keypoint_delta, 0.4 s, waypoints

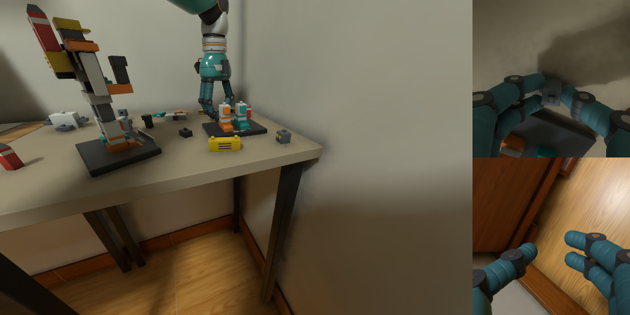R 252 643 -300, 4 78 -62, -77 42 49, 25, tips 0 -22 145, 12 21 147, -12 21 147. L -51 114 464, 1 100 0, 70 -1 71, 13, tips 0 16 145, 12 -14 146, -12 -14 146. Base. Head -3 29. Camera 918, 0 49 87, 100 0 0

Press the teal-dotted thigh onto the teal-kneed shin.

R500500500504498498497502502t500501500i500500500m500500500 L505461495491499490509499508t500493498i500505498m500505498 B500500500
